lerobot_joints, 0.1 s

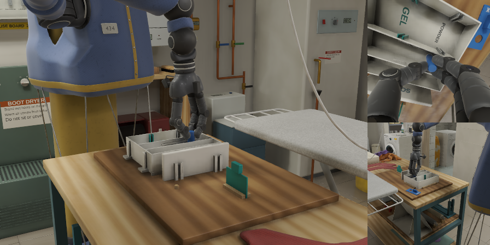R joints 110 40 -120 114 -65 8 72, 699 -195 102, 1 8 -100, 0 100 8, 6, tips 0 -12 175, 15 16 177, -15 17 177. Torso joints 661. Camera 1494 -1053 429, -67 70 -25, 73 69 -1
{"j1.pos": 110.3, "j2.pos": 40.3, "j3.pos": -119.5, "j4.pos": 114.3, "j5.pos": -64.9, "j6.pos": 8.0, "j7.pos": 72.0, "grip.pos": 4, "thumb_x.pos": 0.0, "thumb_y.pos": -11.8, "thumb_z.pos": 174.8, "index_x.pos": 15.2, "index_y.pos": 15.6, "index_z.pos": 177.0, "middle_x.pos": -15.2, "middle_y.pos": 17.1, "middle_z.pos": 177.2, "t1.pos": 661.3}

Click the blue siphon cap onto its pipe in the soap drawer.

{"j1.pos": 110.4, "j2.pos": 40.1, "j3.pos": -119.4, "j4.pos": 114.3, "j5.pos": -65.3, "j6.pos": 8.1, "j7.pos": 72.1, "grip.pos": 0, "thumb_x.pos": 0.0, "thumb_y.pos": 7.1, "thumb_z.pos": 165.9, "index_x.pos": 15.2, "index_y.pos": 0.3, "index_z.pos": 171.5, "middle_x.pos": -15.2, "middle_y.pos": -0.1, "middle_z.pos": 170.7, "t1.pos": 660.8}
